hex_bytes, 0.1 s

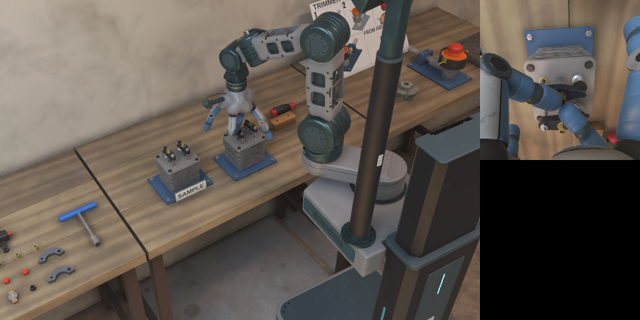R -28 1066 1347, 0 100 -1, 25 1 97, 3, tips 0 -11 127, 98 0 155, 0 11 128, -97 0 156. Base. Camera 2018, -1 66 75, 100 2 0

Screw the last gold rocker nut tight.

8007FC7F88007F95A5EFB8007ED800800800800800815800800800800800800800
